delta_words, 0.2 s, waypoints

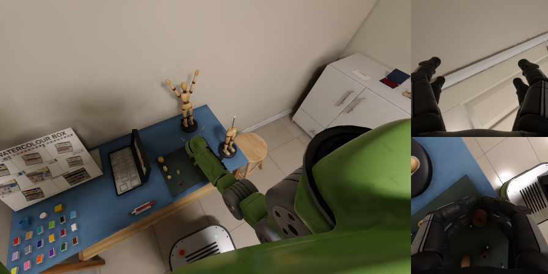R 46 871 372, 34 94 -3, -8 0 -100, 7, tips 18 -13 144, 18 10 143, -18 21 146, -18 -22 146. L -601 -153 8, -89 46 -7, 46 86 -22, 125, tips 18 70 147, 18 -70 146, -18 -70 147, -18 70 147. Base. Head -23 56. Camera 1643, 0 83 56, 100 0 0

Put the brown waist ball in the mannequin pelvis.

R up 15 away 1 close 7t500503499i500495498m500485495r500516495 L right 0 close 1i500500500m500500500 B500500500
